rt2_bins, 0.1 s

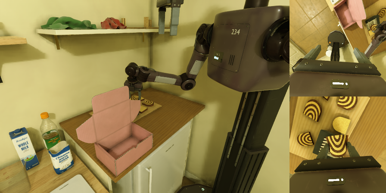R 436 -408 1038, -8 -19 -98, -91 41 0, 60. L 376 -7 1460, 0 0 -100, 0 -100 0, 110. Base. Camera 563 527 1472, -19 -89 -41, -98 20 0

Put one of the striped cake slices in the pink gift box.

0 118 141 128 129 126 141 117 128 128 128 128 128 128 0 128 128 128
